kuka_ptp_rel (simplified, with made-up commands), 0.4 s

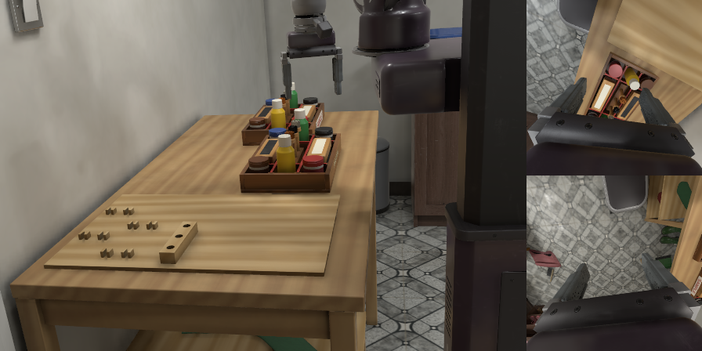R joints -7 -18 33 116 0 48 7, 311 -159 354, 0 0 -100, 0 100 0, 94. L joints 35 8 29 128 -1 15 -25, 262 329 223, -1 0 -100, -16 99 0, 94. Torso joints 813. Base. Camera -994 297 480, 94 11 -33, 9 -99 -8

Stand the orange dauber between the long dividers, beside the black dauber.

END
